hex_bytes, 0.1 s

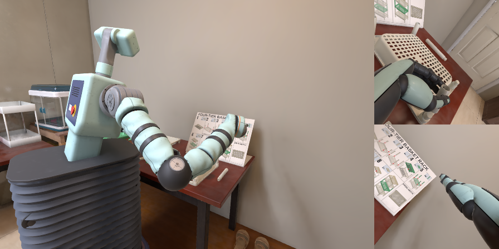R 245 261 779, 25 87 42, 45 -49 75, 25, tips 47 87 62, 22 120 82, 4 129 86. L -51 414 885, 25 29 -92, -89 -31 -34, 13, tips 13 -24 105, 20 -50 106, 5 -49 106. Base. Camera 1109, 0 24 97, 100 -2 0

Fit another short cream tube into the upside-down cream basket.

800800800800800800B18800800800800800800800800800800800800800800800FFF800800800800800800800800800800800800
